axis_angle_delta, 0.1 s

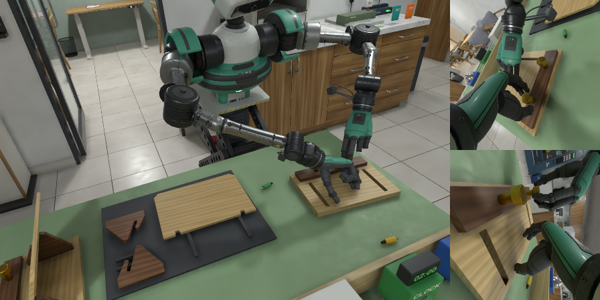R 619 57 35, 56 15 -81, -17 98 6, 67, tips 13 7 124, 23 89 125, 7 89 125, -10 41 65, -21 39 59. L 513 162 74, 0 1 -100, -62 78 1, 29, tips 15 -25 124, 24 -69 125, 6 -69 125, -10 -40 61, -21 -40 56. Base. Camera 1116 -506 665, -77 31 -55, 42 90 -8

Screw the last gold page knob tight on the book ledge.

right position: 0.0 -0.1 -0.6; rotation: -0.83 0.55 0.04 0.6; gripper: 6.8; thumb: 0.2 -0.1 0.1; index: 0.1 0.0 0.0; middle: 0.0 0.0 0.0; ring: 0.0 0.0 0.0; little: 0.0 0.0 0.0
left position: -0.1 -0.1 0.0; rotation: 0.00 0.00 1.00 21.5; thumb: 0.0 0.0 0.0; index: 0.0 0.0 0.0; middle: 0.0 0.0 0.0; ring: 0.0 0.0 0.3; little: 0.0 0.0 0.2
base: 0.0 0.0 0.0
